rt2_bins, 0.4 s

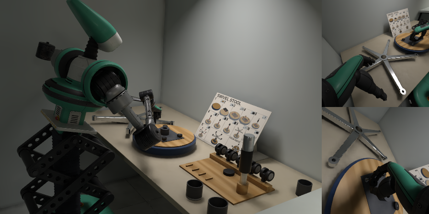R 469 29 108, 6 -8 -100, 75 66 0, 22, tips 15 27 124, 24 64 126, 6 64 125, -10 43 55, -22 42 51. L 371 524 229, -15 -46 -88, -96 29 0, 96, tips 15 12 123, 21 -106 124, 4 -106 125, -12 -107 122, -28 -104 102. Base. Camera -478 -1505 761, 52 80 -29, 84 -53 5

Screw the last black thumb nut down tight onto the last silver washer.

0 129 137 120 128 128 128 237 128 128 128 128 128 128 128 128 128 128 128 128 128 128 128 128 128 128 128 128 128 0 128 128 128 128 128 128 128 128 128 128 128 128 128 128 128 128 128 128
